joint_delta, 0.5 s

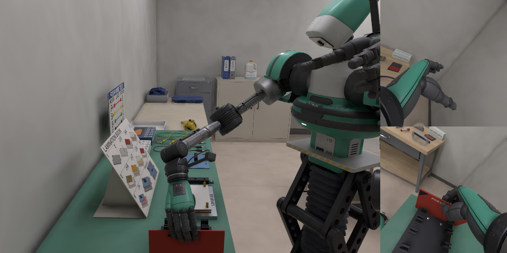R joints 56 11 -57 54 80 -60 -35, 547 37 122, -16 14 -98, 45 89 5, 0, tips 20 59 114, 22 71 127, 4 72 125, -13 73 122, -28 80 110. L joints 40 24 11 128 1 -92 87, 507 375 585, 93 -21 -29, -25 -97 -8, 96, tips 15 12 123, 21 -106 124, 4 -106 125, -13 -107 122, -28 -104 102. Torso joints 424. Base. Camera 912 711 623, -45 -85 -26, -89 46 2

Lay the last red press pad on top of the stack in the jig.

R477544525590506519527500t503518485i499487497m500493498r500500500l500500500 L499500502504501498499500 B500500500
